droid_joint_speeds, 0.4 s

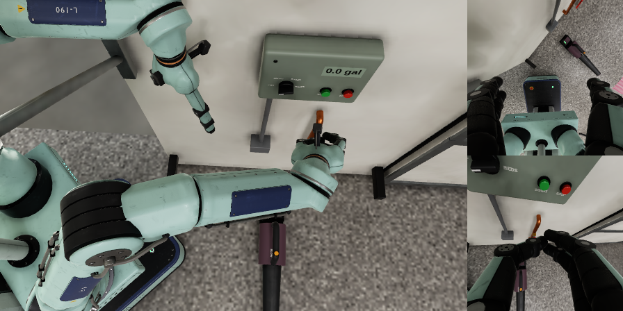R joints -27 32 -57 92 47 47 -25, 755 -347 944, 64 23 -73, 57 -78 26, 0, tips 0 -6 175, 15 7 178, -15 6 177. L joints -39 37 -1 69 -48 105 98, 545 -60 1030, 0 0 -100, 0 -100 0, 152, tips 0 92 177, 15 -91 178, -15 -91 178. Torso joints 343. Camera 373 -430 1746, 22 24 -94, 75 -66 0

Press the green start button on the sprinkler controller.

[0.01, -0.03, 0.00, 0.03, -0.02, 0.00, -0.03, 0.09, 0.000, -0.196, 0.013, 0.000, 0.181, 0.012, 0.000, 0.205, 0.004, 0.00, 0.00, 0.00, 0.00, 0.00, 0.00, 0.00, 0.00, 0.000, 0.000, 0.000, 0.000, 0.000, 0.000, 0.000, 0.000, 0.000, 0.000]
